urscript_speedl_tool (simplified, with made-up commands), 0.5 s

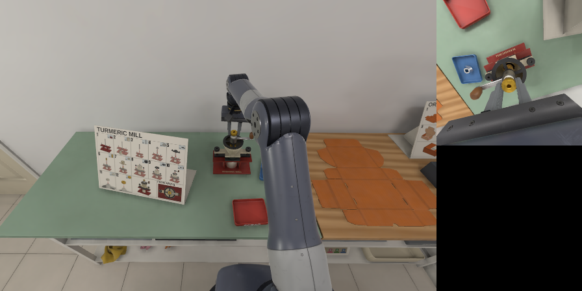R 69 548 620, 0 100 1, -100 0 8, 29. Base. Camera 781, 0 71 70, 100 0 0

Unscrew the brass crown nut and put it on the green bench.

speedl(in_tool([0.000, 0.001, 0.000, 0.00, 0.00, -0.02]), a=5)
rq_move(154)
set_base([0.000, 0.000, 0.000])
